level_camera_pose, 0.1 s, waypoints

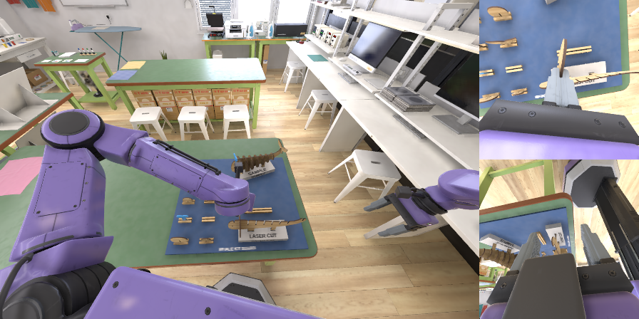R 444 518 193, -42 91 -2, 4 0 -100, 70. L 6 512 258, 11 91 39, 96 0 -28, 3. Base. Camera 761, 0 75 66, 100 0 0
R611630298458591498504500400070 L501628314511591539596500472003 B500500500

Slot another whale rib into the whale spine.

R611630298457590498504500400070 L507629305503591541600500494000 B500500499
